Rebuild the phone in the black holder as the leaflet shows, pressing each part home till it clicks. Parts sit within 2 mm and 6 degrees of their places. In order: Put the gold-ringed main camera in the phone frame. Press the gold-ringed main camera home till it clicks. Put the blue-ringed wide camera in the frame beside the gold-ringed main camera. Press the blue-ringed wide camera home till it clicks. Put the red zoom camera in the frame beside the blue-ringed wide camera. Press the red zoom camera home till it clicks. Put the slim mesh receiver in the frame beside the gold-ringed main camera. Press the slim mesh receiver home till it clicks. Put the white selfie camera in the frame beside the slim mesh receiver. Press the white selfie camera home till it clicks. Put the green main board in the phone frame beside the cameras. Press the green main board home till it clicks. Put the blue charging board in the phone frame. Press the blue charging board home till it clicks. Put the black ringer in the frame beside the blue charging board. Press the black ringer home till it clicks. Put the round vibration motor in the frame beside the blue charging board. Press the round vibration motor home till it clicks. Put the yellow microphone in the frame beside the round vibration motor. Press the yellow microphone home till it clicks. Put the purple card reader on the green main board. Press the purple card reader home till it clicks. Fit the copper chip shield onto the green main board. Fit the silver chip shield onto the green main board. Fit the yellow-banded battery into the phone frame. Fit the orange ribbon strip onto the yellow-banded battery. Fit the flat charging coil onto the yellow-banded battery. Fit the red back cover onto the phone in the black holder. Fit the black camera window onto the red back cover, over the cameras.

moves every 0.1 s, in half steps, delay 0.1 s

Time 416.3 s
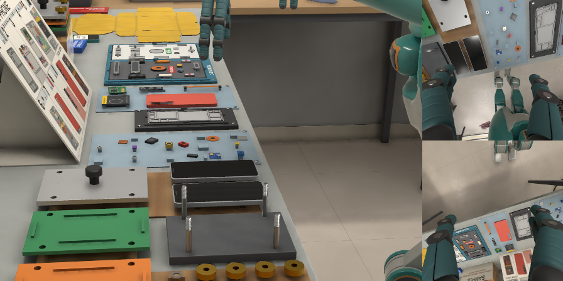C523 R544572634500600499483499402126t500425646i512574647m488574647e584528696 L504577546500600500518500598126t500575645i512426647m488426647e539531482

hold
B504501505
B513505519
B524510537
B533515551
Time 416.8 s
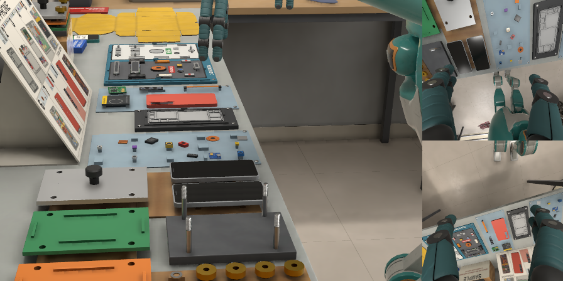C523 R539572630499600499486499401126t500425646i512574647m488574647e579528694 L502576541500600500514500599126t500575645i512426647m488426647e539531479

B539517559
B540518561
B536516556
B529512544
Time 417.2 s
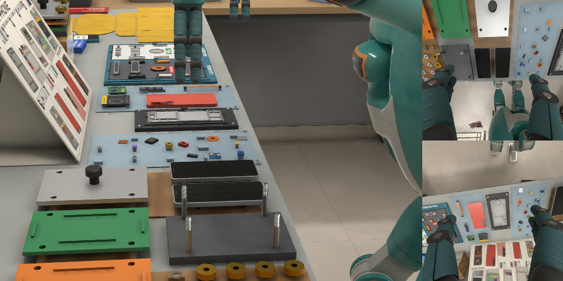C523 R511572606500600499504499400126t500425646i512574647m488574647e542528678 L491577512500600500496500600126t500575645i512426647m488426647e540531460

B518508528
B507503511
hold
hold
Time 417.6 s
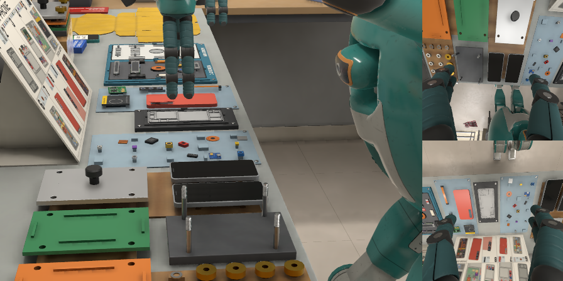C523 R502572595500600499512499401126t500425646i512574647m488574647e523528666 L488577500500600501489499599126t500575645i512426647m488426647e541531449

hold
hold
hold
hold
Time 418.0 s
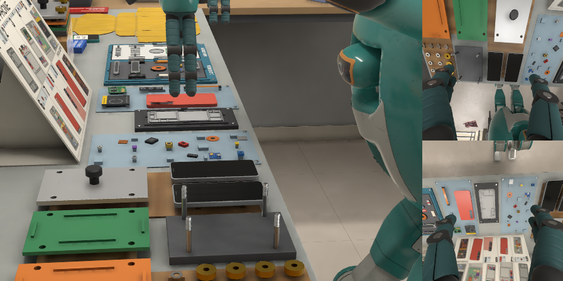C523 R502572596500600499511499401126t500425646i512574647m488574647e524528667 L489577501500600500489500599126t500575645i512426647m488426647e541531449

hold
R500508500e489522498 L500510500e493520497
R498526498500500498500e473560498 L498528498500500498500e480556494
R496544499e462588496 L498546498e474584493
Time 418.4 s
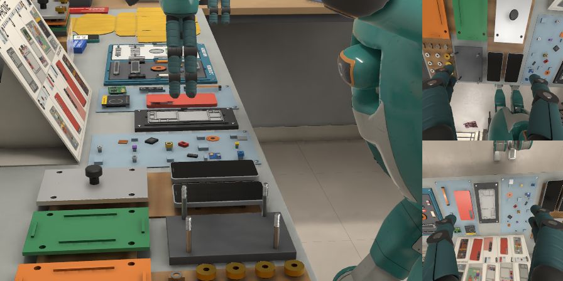C523 R502573596500600499511499401126t500425646i512574647m488574647e523530667 L489579501500600500489500599126t500575645i512426647m488426647e541532449

R498546500e466586493 L498546500e478582495
R500538500e474572493 L500538500e483568496
R502528500e480558492 L502528500500500500500e487554497
R502526500e482556492 L502528500e487552499
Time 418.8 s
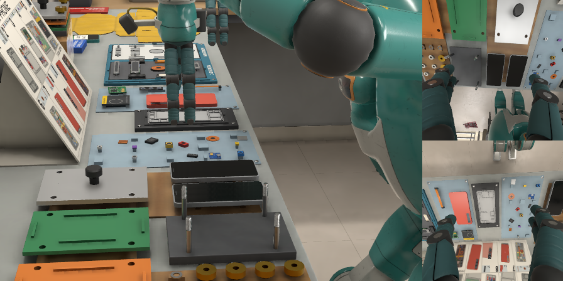C523 R502583596501600499511499401126t500425646i512574647m488574647e516548666 L489588501501600500489500599126t500575645i512426647m488426647e536549447

R500532500e479564488 L500532500e485564499
R500534500e477572487 L500532500e482570502
R502526500500500502500e476566485 L500524500500500502500e482566504
Re485538487 L502508500e484542503
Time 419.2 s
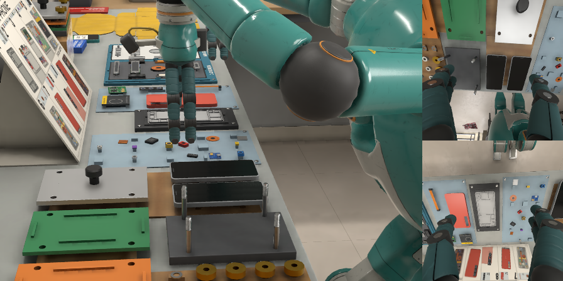C523 R502590596501600499512499401126t500425646i512574647m488574647e511562664 L489595501501600500489500599126t500575645i512426647m488426647e533563447

Le493516504
R500498500
hold
hold
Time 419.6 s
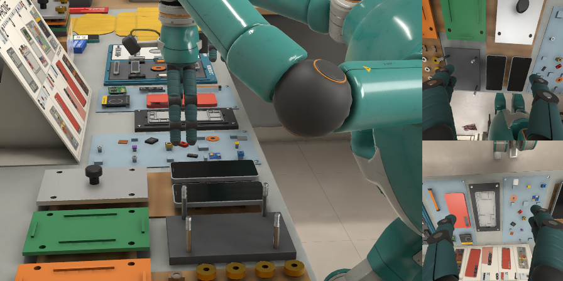C523 R502590596500600499512499401126t500425646i512574647m488574647e509567662 L489595501500600500489500599126t500575645i512426647m488426647e531569448

hold
hold
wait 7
R498500490t500503500i500497500m500497500 L510496500
R497500476t500512500i500489500m500489500e492490483 L524494499e515484486
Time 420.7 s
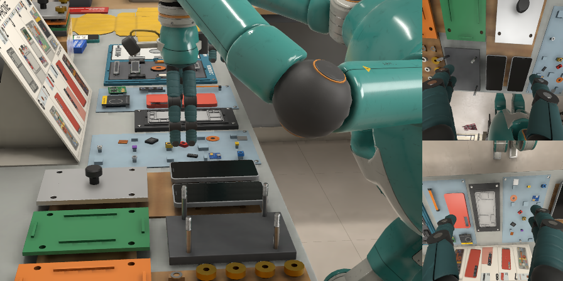C523 R502590595500600499512499401126t500425646i512574647m488574647e509567662 L489595501500600500489500599126t500575645i512426647m488426647e531569448

R494504456i500488500m500488500e488476472 L545490498e532468477
R491510439500502500500t500510499i500489499m500489499e485466460 L561486497e545456470
R487520421t500507499i500490499m500490499e482462447 L577480495e556446467
R487532413t500506500i500489500m500489500e480464437 L587478497e565446467
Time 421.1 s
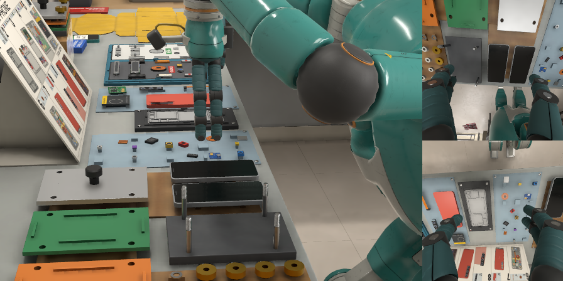C523 R501592584500600499511499401105t500438646i512560647m488560647e506563656 L500593500500600500489500599126t500575645i512426647m488426647e537563443

R486536419t500506500i500495500m500495500e478484439 L594478498e561462470
R490534435498502502500t500506500i500495500m500495500 L597478495e556476473
R492526453t500502500i500499500m500499500 L595478495
R495518468t500506501i500490500m500490500 L591478496
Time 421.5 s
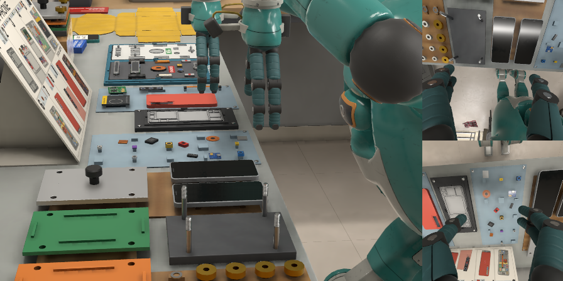C523 R498599568499600500510500400090t500445645i512552646m488552646e502559643 L521588499500600500489500599126t500575645i512426647m488426647e551554437

R498510482t500501500i500498500m500498500 L581480497
R498504490t500504500i500496500m500496500 L567482498
R499502494t500501499i500503500m500503500 L549486498
R500502498 L531492499
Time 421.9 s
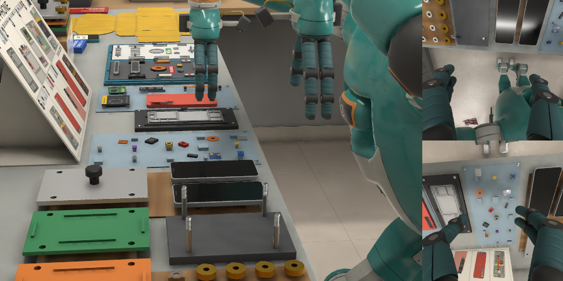C523 R497601564499600499510499400082t500448646i512548647m488548647e500560638 L538584499500600500489500599126t500575645i512426647m488426647e560551433

L514498499
hold
L500500500500500500500
hold
R498500500t500505500i500496500m500496500
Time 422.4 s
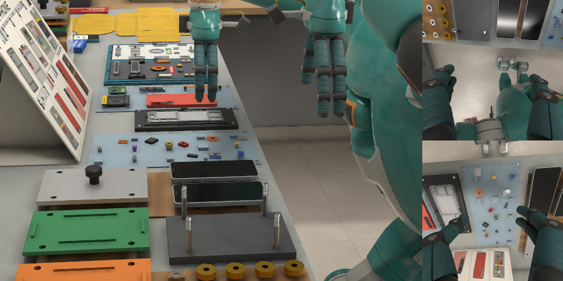C523 R497601564499600499510499400084t500449645i512550647m488550647e500560638 L541583499500600500489500599126t500575645i512426647m488426647e563551432

R489500498500502500500t500512494i500488492m500488492
R479502496500506500500t500513491i500488491m500488491
R464512494500510500500i500487485m500487485
R453522492500512500500t500509490i500489490m500489490
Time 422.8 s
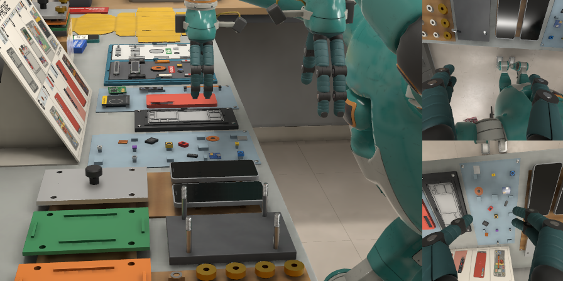C523 R495601564499600499508499400063t500459641i512539641m488539641e500560637 L541583499500600500489500599126t500575645i512426647m488426647e563551432

R453532492502512500500t500509492i500489493m500489493
R459540493500510500500i500490498m500490498
R464546494500510500500t500504497i500489499m500489499
R468548495500508500500t500503499i500489500m500489500
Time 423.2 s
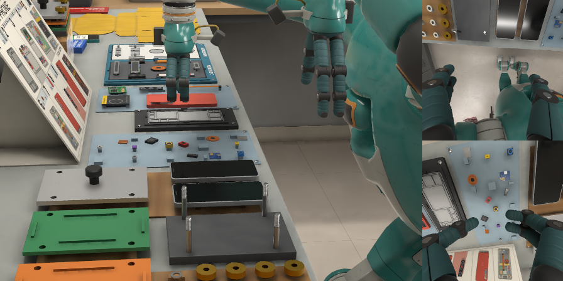C523 R485608562500600499499499400040t500470630i512527631m488527631e498564635 L541583499500600500489500599126t500575645i512426647m488426647e563551432

R474550493500506502500t500503500i500495500m500495500
R479552496500506502500t500504500i500495500m500495500
R487546497t500507501
R494534499t500507500e498512498
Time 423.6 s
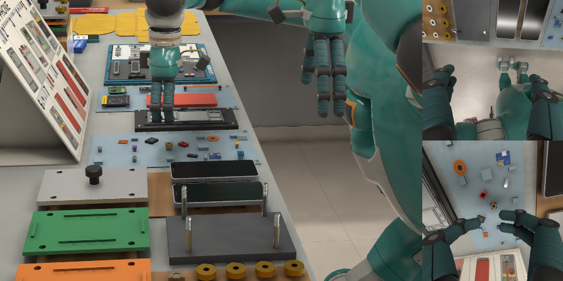C523 R479619561499600500493500400027t500473629i512518631m488518631e497570633 L541583499500600500489500599126t500575645i512426647m488426647e563551432

R498520500t500506500i500499500m500499500e500502502 Le502498502
R500510500t500505500
Rt500501499i500499499m500499499
Rt500503498i500496498m500496498
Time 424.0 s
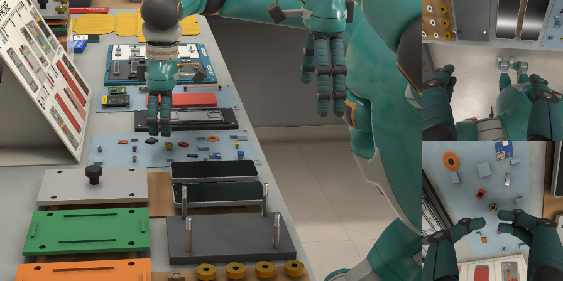C523 R478624560499600500493500400018t500481630i512515631m488515631e497572633 L541583499500600500489500599126t500575645i512426647m488426647e563550432

R500502500t500501499i500499499m500499499
Rt500502501i500501501m500501501
Rt500501501i500502501m500502501
hold
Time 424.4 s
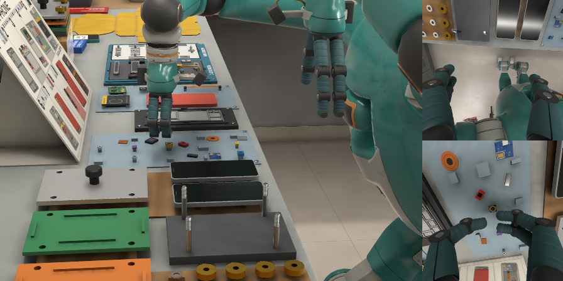C523 R478625560499600500493500400014t500483629i512514630m488514630e497572633 L541583499500600500489500599126t500575645i512426647m488426647e563550432

hold
R506510499
R510522498
R506522499500498500500
R502516500
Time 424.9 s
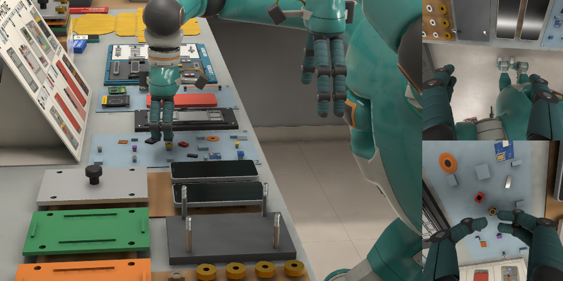C523 R479627560499600500493500400015t500483629i512515630m488515630e497574633 L541583499500600500489500599126t500575645i512426647m488426647e563550432

R500512500
R500510500
R500506500
hold
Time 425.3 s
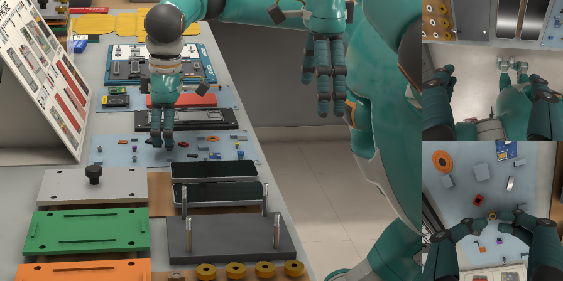C523 R479630560499600500494500400015t500483629i512515630m488515630e497575634 L541583499500600500489500599126t500575645i512426647m488426647e563550432

hold
Rt500505500i500496500m500496500
Ri500495500m500495500
Rt500505500
Rt500504500i500495500m500495500
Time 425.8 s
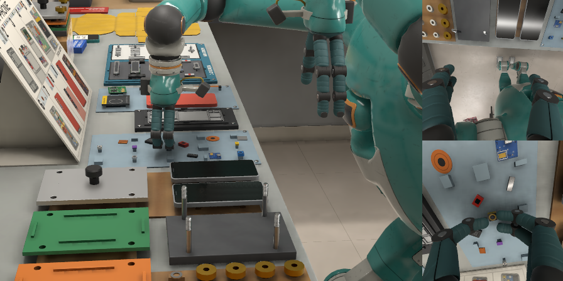C523 R479630560499600500494500400009t500486629i512513631m488513631e497576634 L541583499500600500489500599126t500575645i512426647m488426647e563550432

Rt500499500i500500499m500495500
Ri500500499m500495500
Rt500500499i500499499m500498500
Rt500503498i500497499m500500499
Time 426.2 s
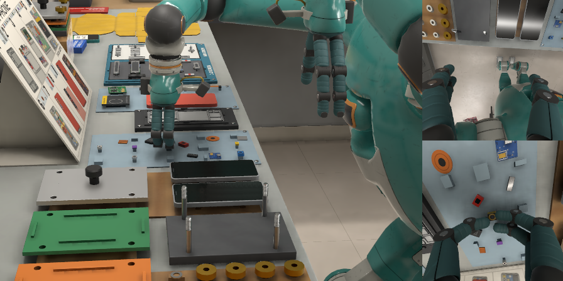C523 R479630560499600500494500400006t500487630i512512631m488507631e497575634 L541583499500600500489500599126t500575645i512426647m488426647e563550432

Rt500504498i500496499m500500499
hold
hold
hold
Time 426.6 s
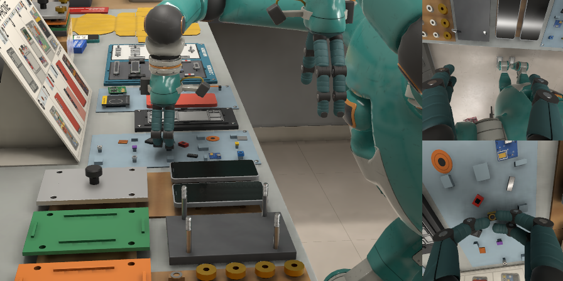C523 R479630560499600500494500400005t500487630i512512631m488507630e497575634 L541583499500600500489500599126t500575645i512426647m488426647e563550432

R500490500
R499480504
R493474524
R488474546
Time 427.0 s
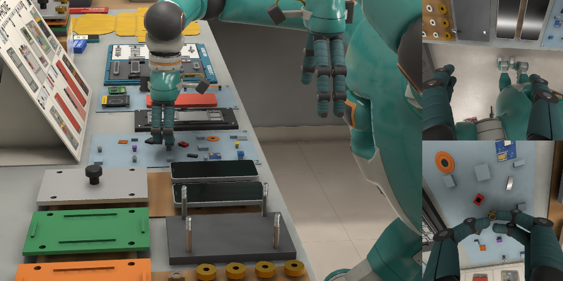C523 R479628560499600500494500400005t500487629i512512631m488507630e497574634 L541583499500600500489500599126t500575645i512426647m488426647e563550432

R483482563
R481492572
R480498576i500495497e522494561
R479500574e523496556
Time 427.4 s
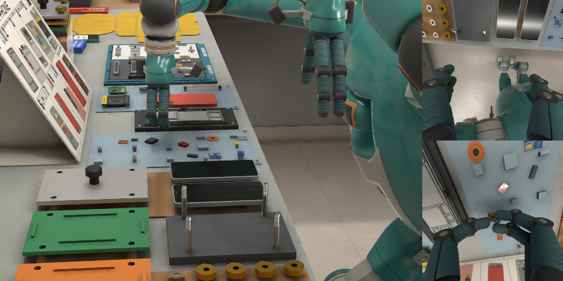C523 R476624573499600500494499400005t500487629i512512631m488507630e500573645 L541583499500600500489500599126t500575645i512426647m488426647e563550432

R481504572e524498554
R482508567e522500546
R486510550e517498533
R492514530e511504520
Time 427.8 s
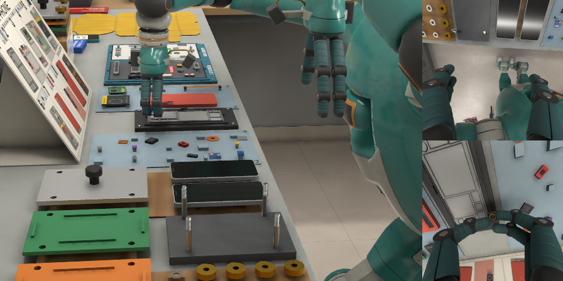C523 R471625589499600499494499400005t500487630i512512631m488507630e505572657 L541583499500600500489500599126t500575645i512426647m488426647e563550432

R496514511
R498514502
R500512500
R500510500
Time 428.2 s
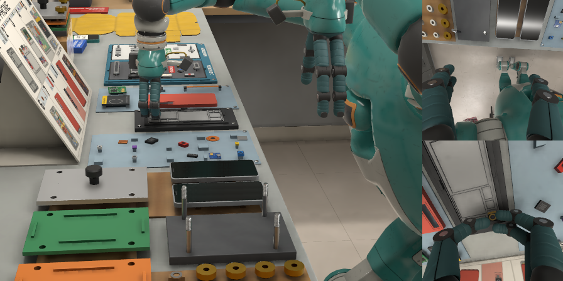C523 R470628593499600499494499400005t500487630i512512631m488507630e506573659 L541583499500600500489500599126t500575645i512426647m488426647e563550432

R500506500
hold
hold
hold
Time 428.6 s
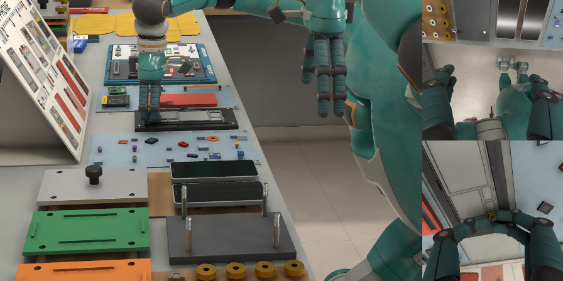C523 R470629593499600499494499400005t500487630i512512631m488507630e506574659 L541583499500600500489500599126t500575645i512426647m488426647e563550432

Rt500502500i500497499
Rt500500499i500499500
Rt500498500i500502500m500502500
Rt500497500i500503500m500503500
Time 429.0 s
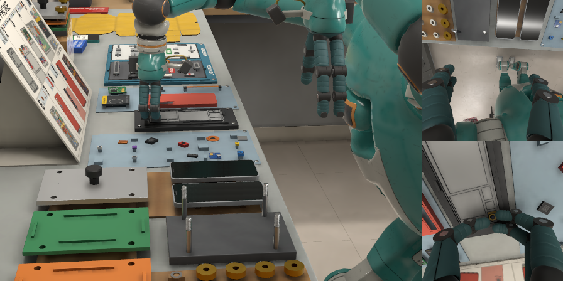C523 R470629593499600499494499400005t500487630i512512631m488507630e506574659 L541583499500600500489500599126t500575645i512426647m488426647e563550432

Rt500496500i500504500m500505500
Rt500498500i500502500m500506501
Rm500505501
Ri500499499m500504501
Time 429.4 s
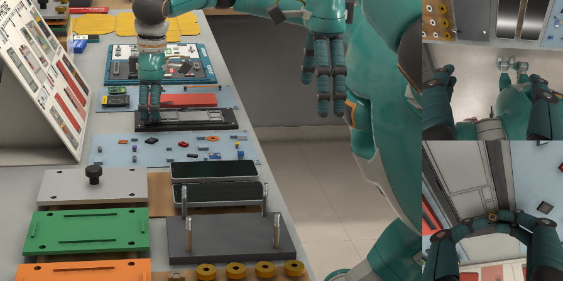C523 R470629593499600500494499400012t500484630i512515631m488512630e506574659 L541583499500600500489500599126t500575645i512426647m488426647e563550432

hold
hold
R500496500496500501500
R500490500492500500500
R503490493490500500500
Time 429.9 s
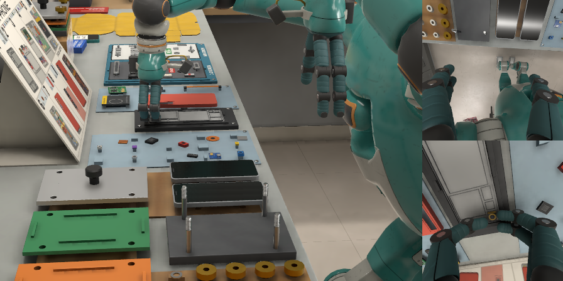C523 R470629593499600498494498400013t500484630i512515631m488514631e507574660 L541583499500600500489500599126t500575645i512426647m488426647e563550432

R507496478486500501500
R507504476488500501500
R503508487
R502510498
